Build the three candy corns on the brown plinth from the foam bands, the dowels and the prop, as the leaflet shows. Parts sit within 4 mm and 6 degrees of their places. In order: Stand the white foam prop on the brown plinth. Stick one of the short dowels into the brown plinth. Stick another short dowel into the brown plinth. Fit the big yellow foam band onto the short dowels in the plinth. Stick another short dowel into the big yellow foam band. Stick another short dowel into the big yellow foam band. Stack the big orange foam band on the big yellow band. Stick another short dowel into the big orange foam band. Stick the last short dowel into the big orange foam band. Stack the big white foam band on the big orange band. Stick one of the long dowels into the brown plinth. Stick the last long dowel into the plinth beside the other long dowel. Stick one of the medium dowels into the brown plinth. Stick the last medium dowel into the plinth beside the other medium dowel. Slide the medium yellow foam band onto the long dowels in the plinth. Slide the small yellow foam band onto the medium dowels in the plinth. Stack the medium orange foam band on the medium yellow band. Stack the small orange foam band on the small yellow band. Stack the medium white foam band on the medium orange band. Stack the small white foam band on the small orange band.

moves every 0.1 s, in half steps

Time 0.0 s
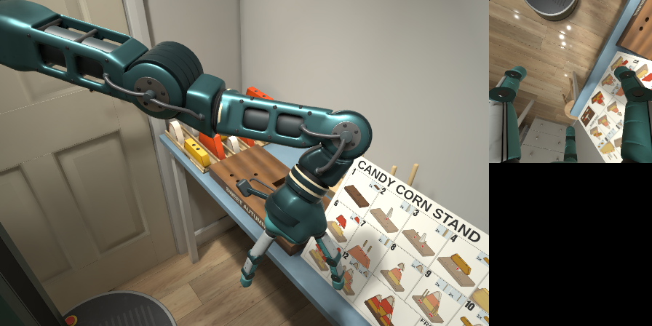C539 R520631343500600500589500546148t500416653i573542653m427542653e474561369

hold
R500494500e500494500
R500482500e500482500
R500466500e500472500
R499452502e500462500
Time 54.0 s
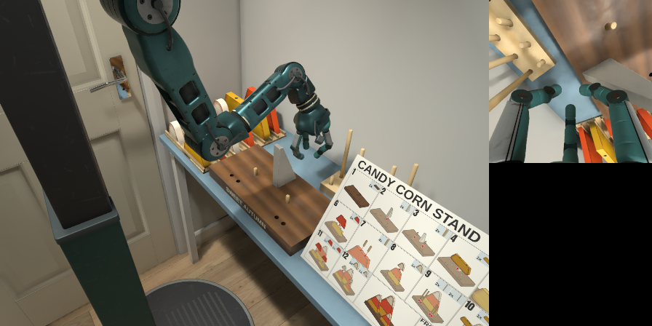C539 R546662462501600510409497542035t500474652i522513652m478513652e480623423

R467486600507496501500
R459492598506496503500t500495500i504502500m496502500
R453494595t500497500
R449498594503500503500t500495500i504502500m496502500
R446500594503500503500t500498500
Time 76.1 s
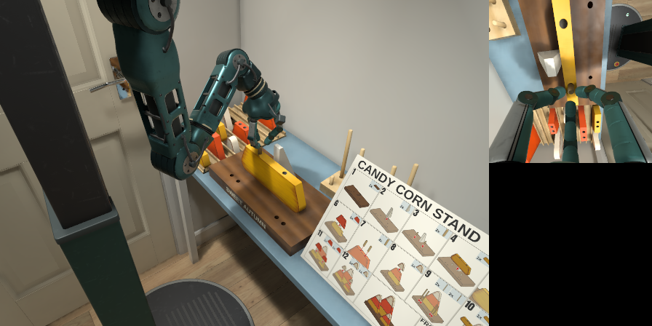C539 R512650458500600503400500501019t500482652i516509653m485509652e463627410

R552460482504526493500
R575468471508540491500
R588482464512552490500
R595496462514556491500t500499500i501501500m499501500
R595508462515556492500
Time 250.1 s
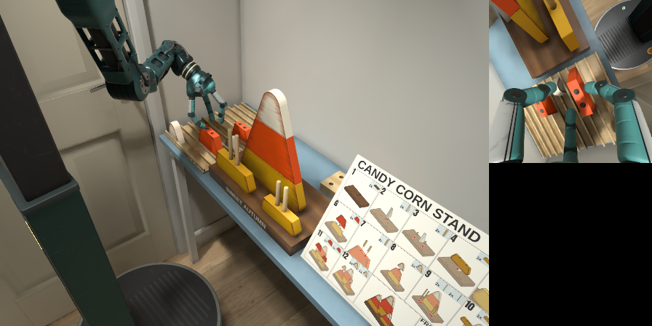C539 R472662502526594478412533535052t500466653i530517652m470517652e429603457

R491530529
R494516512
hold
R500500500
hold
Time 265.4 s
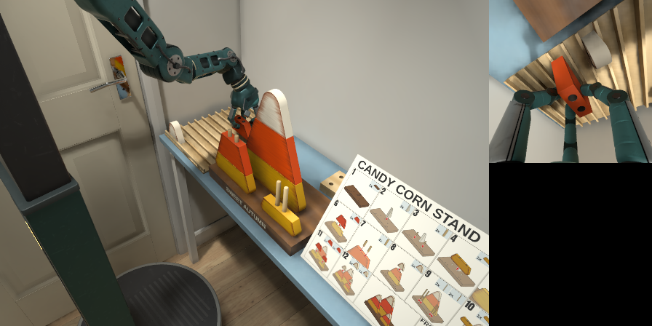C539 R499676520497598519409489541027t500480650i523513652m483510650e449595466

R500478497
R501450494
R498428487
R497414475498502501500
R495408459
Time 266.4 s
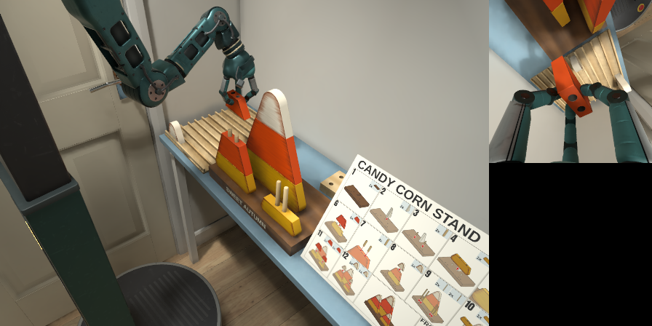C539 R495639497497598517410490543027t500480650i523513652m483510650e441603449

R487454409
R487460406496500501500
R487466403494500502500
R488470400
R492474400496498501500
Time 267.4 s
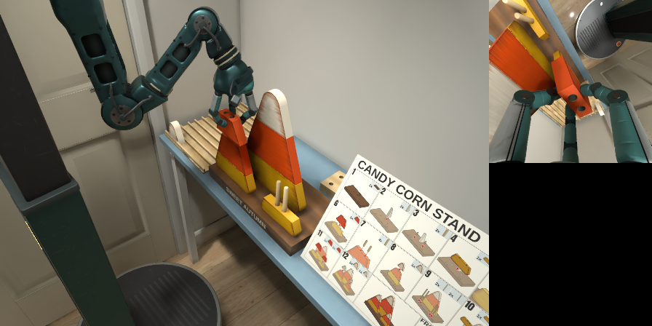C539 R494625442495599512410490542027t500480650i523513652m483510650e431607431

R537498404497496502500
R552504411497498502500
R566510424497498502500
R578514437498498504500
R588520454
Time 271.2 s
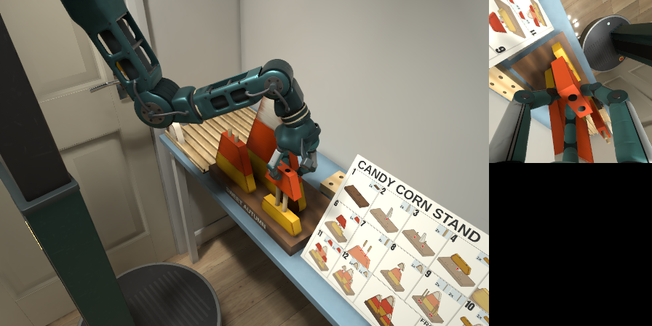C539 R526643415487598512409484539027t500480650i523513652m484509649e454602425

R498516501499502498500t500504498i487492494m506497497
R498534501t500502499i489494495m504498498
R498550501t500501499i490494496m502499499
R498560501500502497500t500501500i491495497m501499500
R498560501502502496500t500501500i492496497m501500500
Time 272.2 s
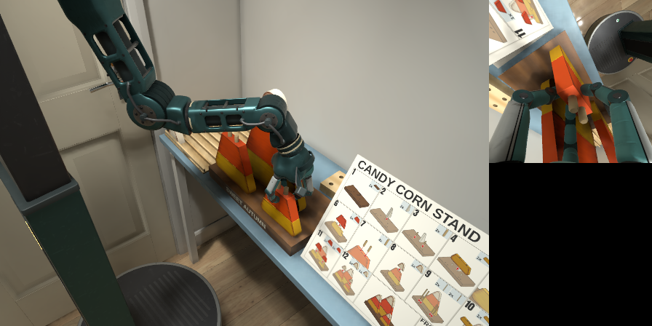C539 R526662415491599513409486540030t500478651i523513652m482510650e450603425

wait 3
Rt500499500i495497498m499501500
Rt500496501i498499499m496502501
Rt500492502i502501500m492504502
Rt500492501i504502500m492505502
Rt500494501m493504502
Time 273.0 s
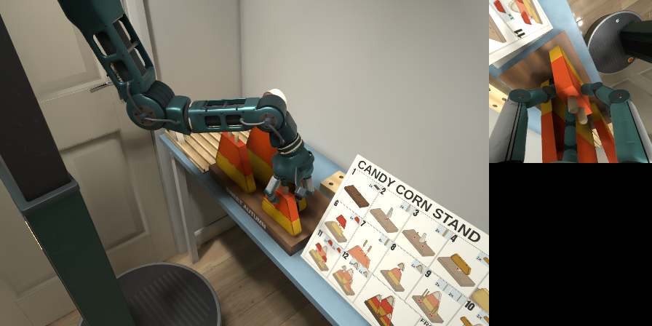C539 R525663415491599513409486540040t500471652i525514652m476514652e450603425

Rm497502501
R499488498502500499500
R496468498505500494500
R496458498504500492500
R496460498502500496500
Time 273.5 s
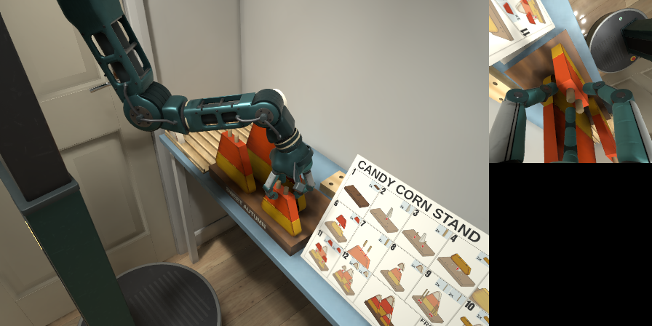C539 R525657415495599516409489540046t500469652i527516652m473516652e447604425

R499470498502500499500
hold
R501498502
hold
hold
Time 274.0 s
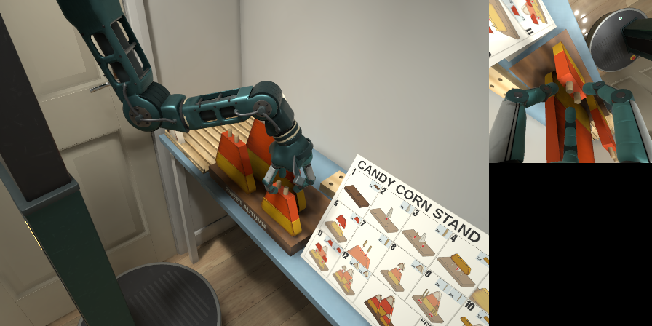C539 R525653415495599516409489540046t500469652i527516652m473516652e448604425

R489482508
R471464518498500501500
R448460534
R430462550498500504500t500499500i501500500m499500500
R420470560498502504500
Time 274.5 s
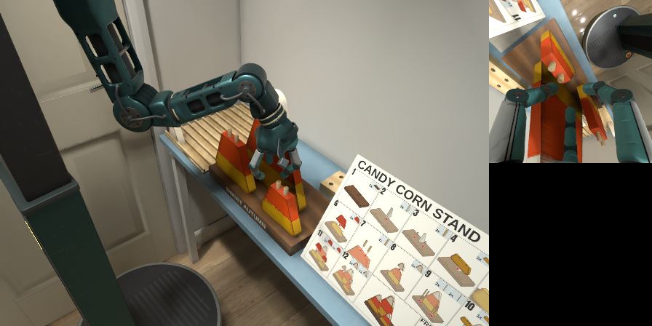C539 R515645422494599515409489540046t500468653i527516652m473516652e439606428

R415478563498502504500
R417486566498500504500
R420490570499498506500t500499500
R421496571499498506500i501500500
R425500573m499501500
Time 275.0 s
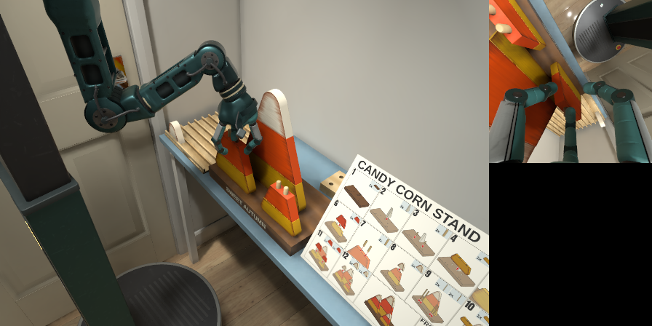C539 R492641441491599512409487540048t500467653i528516652m472516653e421607429

R427506577501498504500
R428510578
R430516582501498504500
R434520584502498506500t500499500i501501500
R440524585502498506500
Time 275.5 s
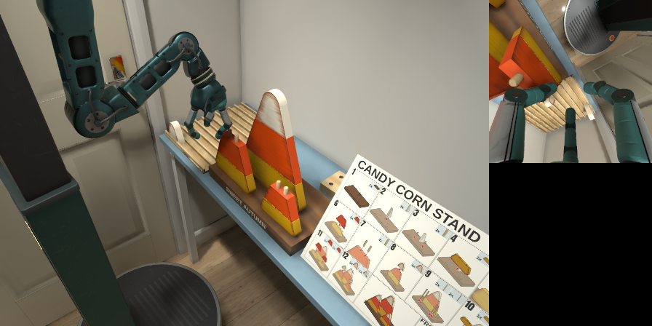C539 R472644462488599512409485539050t500467653i529517652m471517653e415607422

R445526588501498504500m499500500
R449530590501498504500
R450534592501498504500t500499500
R452534591501498504500
R453534590
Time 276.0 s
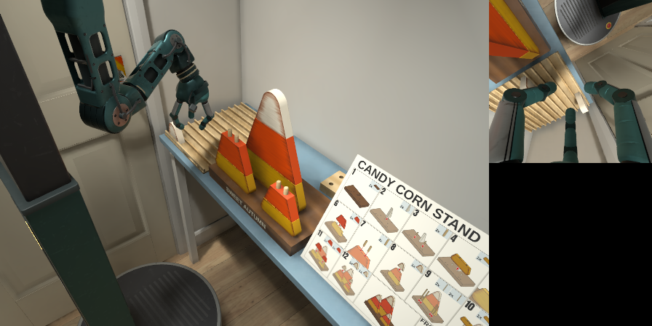C539 R458653486486598511409482537052t500465653i530517652m470517653e423607428

R455536591501500504500
R456538593
R456538593500500503500
R456538590
R457536585498502501500
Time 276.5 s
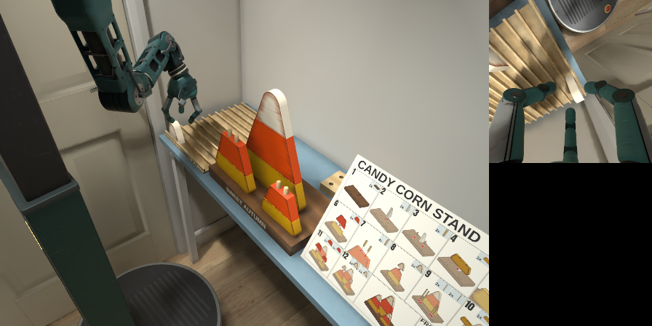C539 R446663511484598510409481538052t500465653i530517652m470517653e427606447

R459534576498502501500
R467530558
R480524534500502503500
R492514516
R498504504500500500500
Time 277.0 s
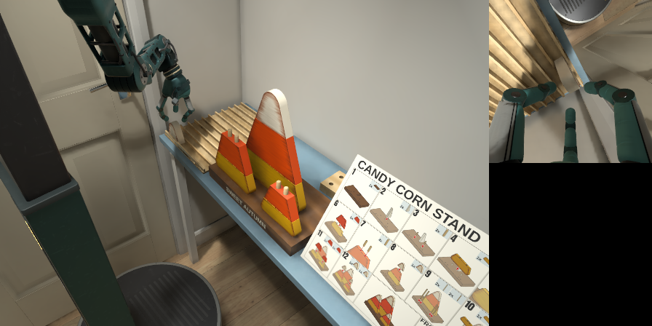C539 R438670525483598509410480540052t500465653i530517652m470517653e427601462

hold
hold
hold
hold
hold
R500520500
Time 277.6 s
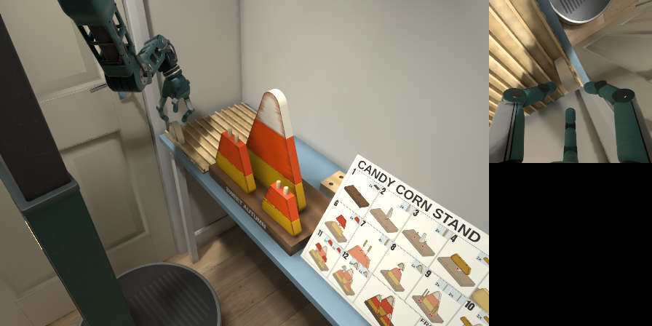C539 R438670525483598509410481539052t500465653i530517652m470517653e427601462

R500542500
R501552502
R501552502502500499500
R501542502
R500528500t500503500i498499500m502499500
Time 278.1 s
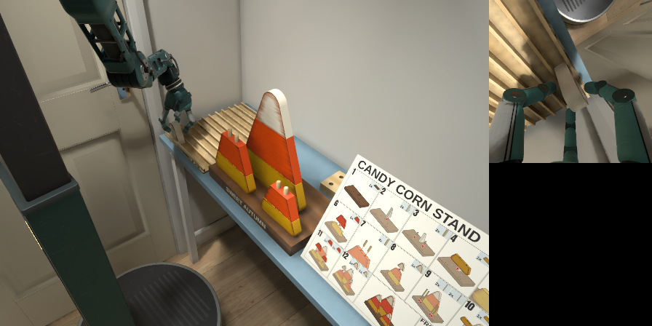C539 R438683525483598509410481539052t500465653i530517652m470517653e427600465

R497514500t500504499i496498499m505497499
R496504498t500502500i499499500m502499500
R498500497t500504499i496498499m505497499
Rt500500501i500500501m499501500
R500500500t500499500
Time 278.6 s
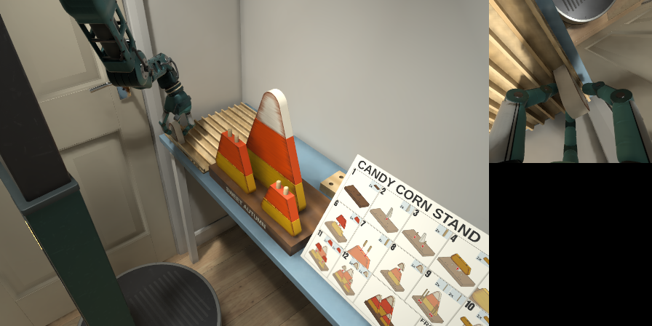C539 R438685525483598509410481539044t500469652i526515652m474515652e427600465

Rt500501501i499500501m502499501
Rt500508500i494496500m508496500
Rt500507500i495497500m505497500
Rt500505499i493496498m506497498
Rt500508497i487493495m510494495
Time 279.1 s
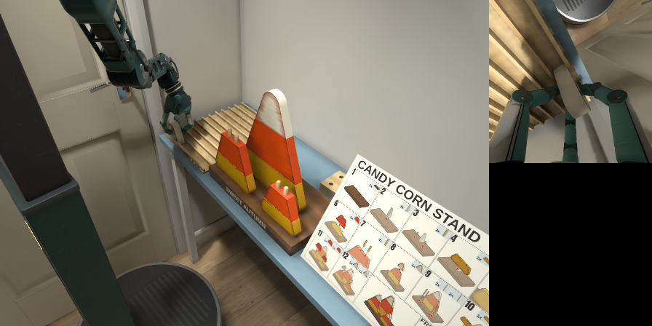C539 R438685525483598509410481539034t500475652i523513653m479512652e427600466

Rt500512494i482490491m516491492
R500498500
R500486500t500510496i482489492m513492494
R499476498
R499472498
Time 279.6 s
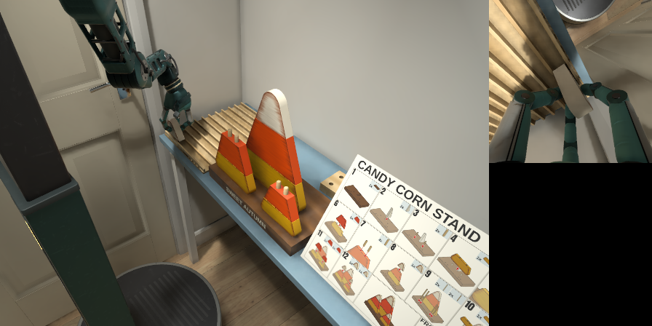C539 R438682525483598510410481539026t500481650i523514653m485509650e427600464

R498476497
R499486498i480489491m509495495
hold
hold
hold
hold
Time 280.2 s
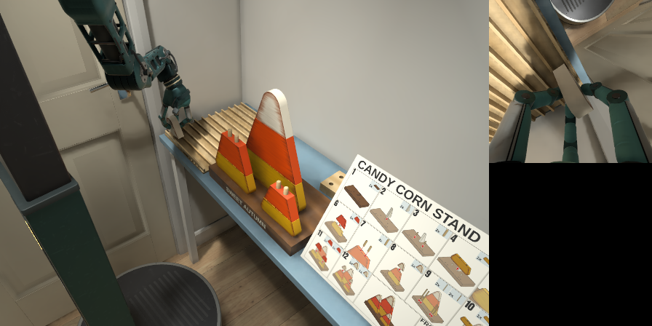C539 R437679525483598509410481539025t500481650i524514653m486508649e426601463

R512486486
R526468471502500499500
R541454454
R550446440504502499500
R554442434504502499500
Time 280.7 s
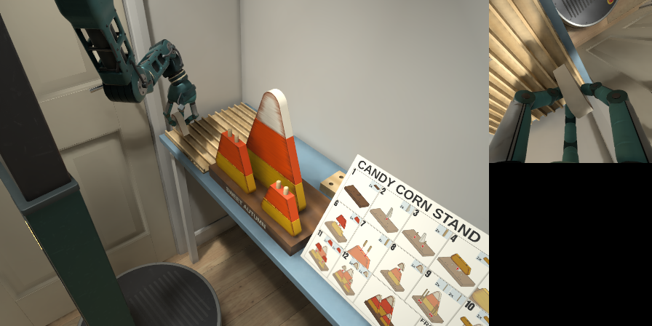C539 R446670516484598511410481539025t500481650i524514653m486508649e428605451

R554438434503500498500
R552436436502502496500
R552436436
R554438434502502499500
R554438434502502499500
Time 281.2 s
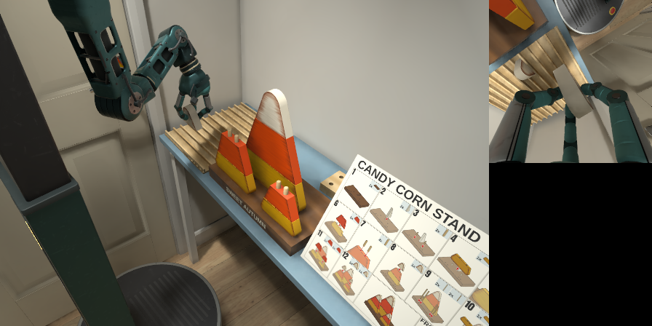C539 R459654499486598514410481540025t500481650i524514653m486508649e427607437

R554438434500502497500
R554442434500502497500
R557446432
R559450431500502500500
R563458430500504503500
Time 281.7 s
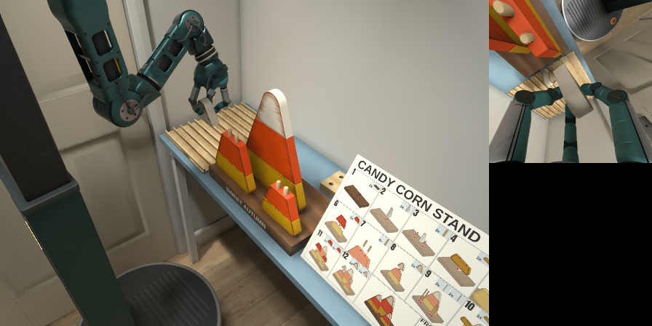C539 R476636479487598517411481541025t500481650i524514653m486508649e428607434

R567466428498504504500
R567480428497504507500
R563494433497504507500
R549506448496504505500
R531512468498502504500
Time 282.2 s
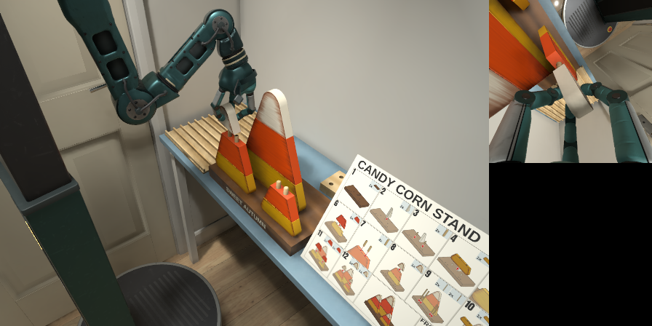C539 R492632461482597516414476545025t500481650i524514653m486508649e437606436

R514510485
hold
R500500500
hold
hold
hold
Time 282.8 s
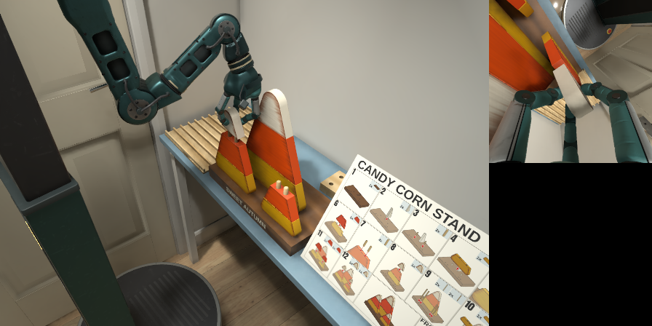C539 R494633459481597516414476545025t500481650i524514653m486508649e438606435

hold
R500502497504500502500
R501504494508498504500
R501506494
R499510498
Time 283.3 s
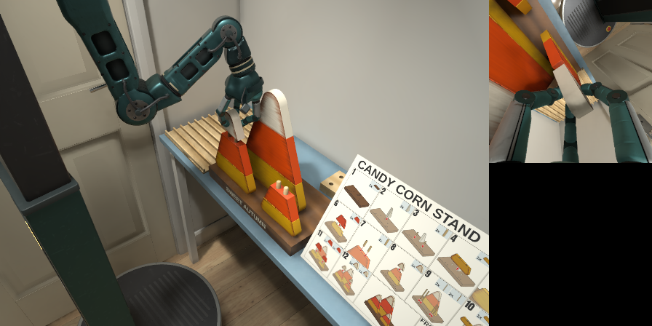C539 R494634458479596519414473544025t500481650i524514653m486508649e438606435

R498512501
R501512502
R500508500
hold
hold
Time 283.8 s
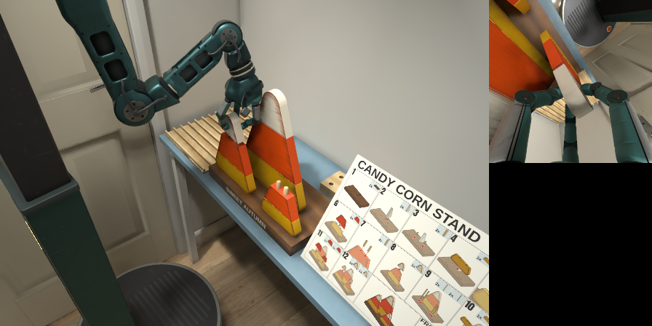C539 R494636458479596519414473544025t500481650i524514653m486508649e436606434

R500504500504498495500t500505498i482490492m507496496
R500510500508496487500t500503499i484491494m505497498
R500510500511496485500t500502499i486492494m503498498
R498510501510496486500t500501499i488493495m502499499
R498512501506498491500i489494496m501500500
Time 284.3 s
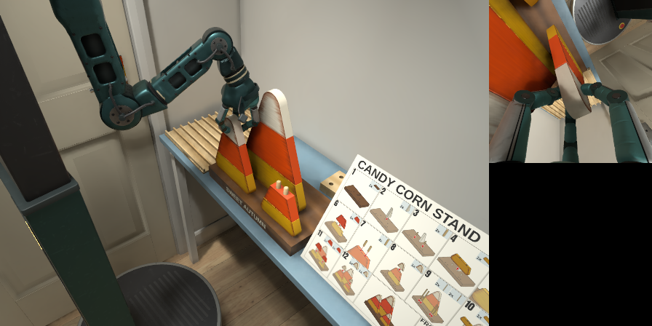C539 R494638458489596525410479539026t500481650i524514653m485509650e430607431

R500514500t500499500
Ri490494497m501500500
Rt500499501i491495497m499500500
hold
Rt500499501
hold
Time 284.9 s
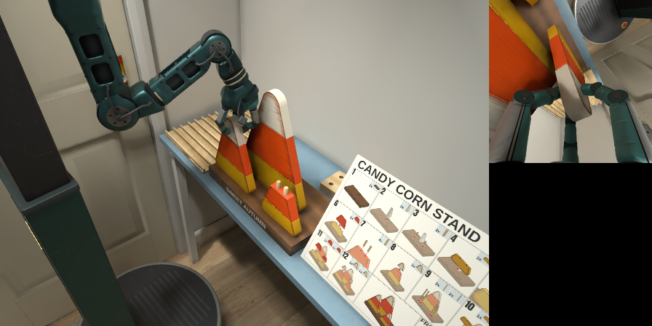C539 R494639458489596526410479539027t500480650i524514653m484509650e428607431

R500508503497500500500
R501508504493500500500
R501510504493500500500
R501508504493500500500
R500504503493500500500
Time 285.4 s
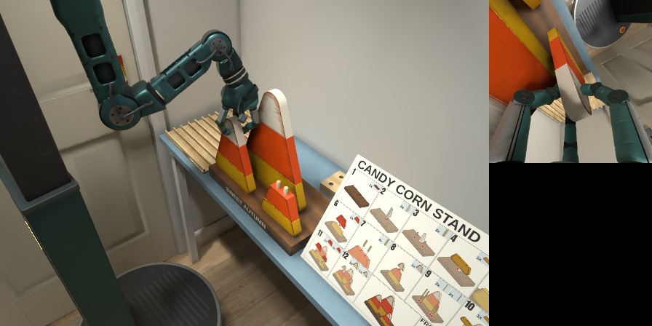C539 R495641459489597520410482540028t500479651i524514653m483510650e429607431

R500504503494500502500
R500504503494502502500
R500504503494502502500
hold
hold
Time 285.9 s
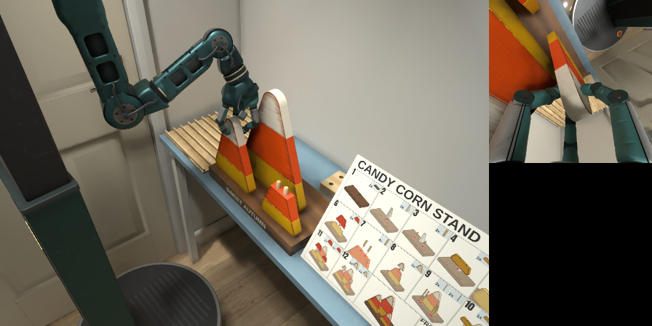C539 R494641459488598516411483542028t500479651i524514653m484509650e430607432

hold
R500502500
hold
Rt500497500i495497498m498501501
Rt500493501i500500499m493504502
Rt500490502i503502500m490506503
Rt500492501m490506502
Rt500495501i503502500m494503501
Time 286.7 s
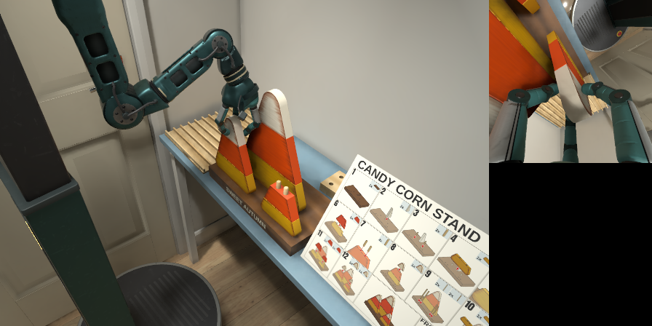C539 R494641459488598516411482542042t500470652i526515652m475514652e430607432

Rt500499500
R500498500i501500500
R500496500
R499484498504500495500
R496468498507500490500
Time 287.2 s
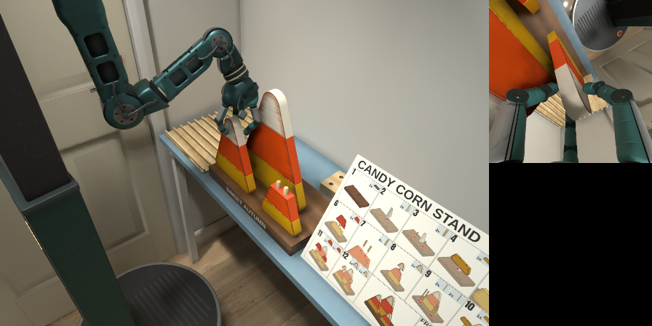C539 R494639459490598517411483542046t500469652i527516652m473516653e430607432

R495452496509500489500
R496446498507500490500
R500450500
R501462502
R501480502
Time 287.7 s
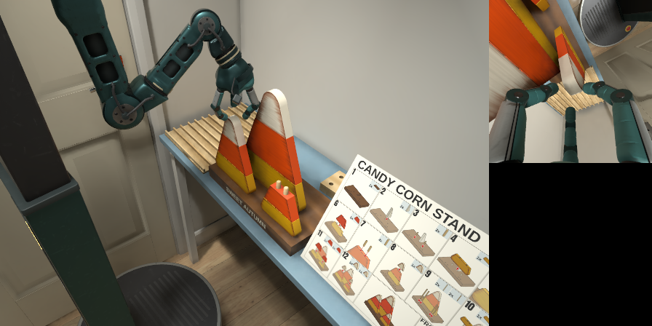C539 R494627459497598522410488541046t500469652i527516652m473516653e431607432

hold
hold
hold
R493506517499500498500t500499500
R486514539496500498500i501500500
